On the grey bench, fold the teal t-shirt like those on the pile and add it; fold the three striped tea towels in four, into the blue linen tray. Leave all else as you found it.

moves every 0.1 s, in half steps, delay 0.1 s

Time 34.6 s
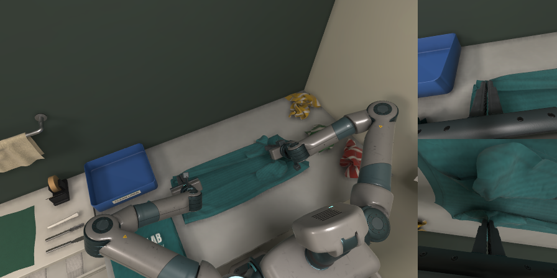C553 R563770436471573562409500458004e659688413 L452772395467561572591500542005e410696304

R508518486507500505500 L504508489
hold
hold
hold
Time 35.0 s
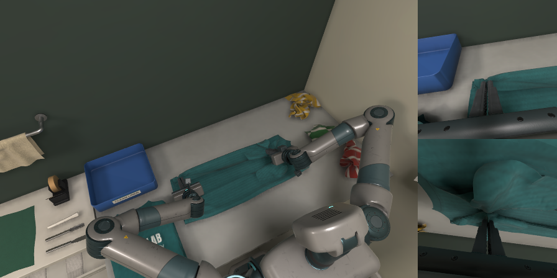C553 R564773433470570565409500458004e660695414 L453774394466557575591499542005e409700304

hold
hold
hold
L500500500
R500498500
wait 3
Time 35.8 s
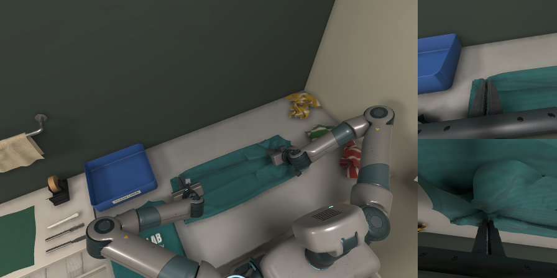C553 R564773434470570565409500458004e660695414 L453774394466557575591499542005e409700304

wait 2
R502498494 L503498493499498502500
R504498491503500499500 L506498485
R505498487 L507498481
R505498487503500499516 L508498480500500500515
R504496489 L507498483
